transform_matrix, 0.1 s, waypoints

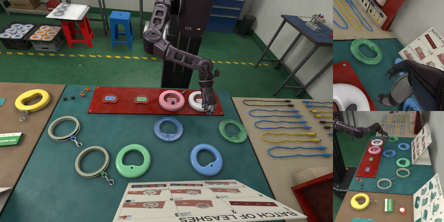R 581 29 82, -1 0 -100, 95 30 -1, 41, tips 12 12 104, 20 66 105, 5 66 105, -8 34 56, -18 33 50. Base. Camera 1063 -255 648, -63 11 -77, 6 99 10
matrix: -0.297 0.955 -0.009 0.581 0.955 0.297 -0.003 0.029 0.000 -0.010 -1.000 0.082; gripper: 0.041; thumb: 0.012 0.012 0.104; index: 0.020 0.066 0.105; middle: 0.005 0.066 0.105; ring: -0.008 0.034 0.056; little: -0.018 0.033 0.050
base: 0.000 0.000 0.000

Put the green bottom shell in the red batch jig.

matrix: -0.395 0.919 -0.002 0.596 0.919 0.395 -0.004 0.080 -0.003 -0.003 -1.000 0.080; thumb: 0.013 0.012 0.104; ring: -0.008 0.034 0.055
base: -0.001 0.000 0.000
